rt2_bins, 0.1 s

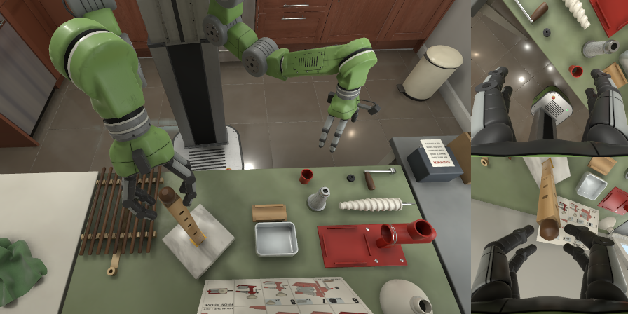R 659 9 427, 41 13 -90, -28 96 1, 47, tips 18 -32 146, 18 31 147, -18 32 147, -18 -31 146. L 402 489 210, 15 13 -98, 71 -71 2, 126, tips 18 74 147, 18 -74 147, -18 -74 147, -18 74 147. Base. Camera 831 125 854, -50 4 -86, 11 99 -2

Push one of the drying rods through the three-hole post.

0 127 127 132 128 128 128 182 128 132 128 128 124 128 128 123 128 128 133 128 128 128 128 128 128 128 0 128 128 128 128 128 128 128 128 128 128 128 128 128 128 128
